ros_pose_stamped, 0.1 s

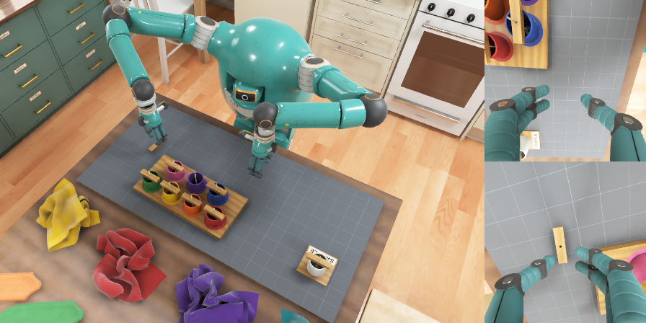R 454 -207 77, 1 0 -100, 18 98 0, 28, tips 0 -24 146, 12 22 147, -12 22 147. L 427 233 172, 0 1 -100, -100 1 0, 45, tips 0 31 146, 12 -31 147, -12 -30 147. Base. Camera 1129 570 1207, -52 -31 -79, -51 86 1
right_pose: {position: {x: 0.4536, y: -0.2069, z: 0.0773}, orientation: {x: 0.089, y: 0.996, z: -0.001, w: 0.003}}
right_gripper: {position: 0.0283}
right_thumb: {thumb_x: 0.0000, thumb_y: -0.0235, thumb_z: 0.1458}
right_index: {index_x: 0.0115, index_y: 0.0220, index_z: 0.1467}
right_middle: {middle_x: -0.0115, middle_y: 0.0219, middle_z: 0.1469}
left_pose: {position: {x: 0.4272, y: 0.2328, z: 0.1719}, orientation: {x: -0.705, y: 0.709, z: 0.004, w: 0.003}}
left_gripper: {position: 0.0450}
left_thumb: {thumb_x: 0.0000, thumb_y: 0.0314, thumb_z: 0.1459}
left_index: {index_x: 0.0115, index_y: -0.0309, index_z: 0.1470}
left_middle: {middle_x: -0.0115, middle_y: -0.0304, middle_z: 0.1466}
base: {forward: 0.0000, left: 0.0000, turn_left: 0.000}

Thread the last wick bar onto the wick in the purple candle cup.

right_pose: {position: {x: 0.4466, y: -0.2146, z: 0.0663}, orientation: {x: 0.058, y: 0.998, z: -0.001, w: 0.003}}
right_gripper: {position: 0.0284}
right_thumb: {thumb_x: 0.0000, thumb_y: -0.0236, thumb_z: 0.1458}
right_index: {index_x: 0.0115, index_y: 0.0213, index_z: 0.1467}
right_middle: {middle_x: -0.0115, middle_y: 0.0220, middle_z: 0.1469}
left_pose: {position: {x: 0.4274, y: 0.2329, z: 0.1716}, orientation: {x: -0.705, y: 0.709, z: 0.004, w: 0.003}}
left_gripper: {position: 0.0448}
left_thumb: {thumb_x: 0.0000, thumb_y: 0.0315, thumb_z: 0.1459}
left_index: {index_x: 0.0115, index_y: -0.0311, index_z: 0.1470}
left_middle: {middle_x: -0.0115, middle_y: -0.0309, middle_z: 0.1465}
base: {forward: -0.0001, left: 0.0000, turn_left: 0.000}
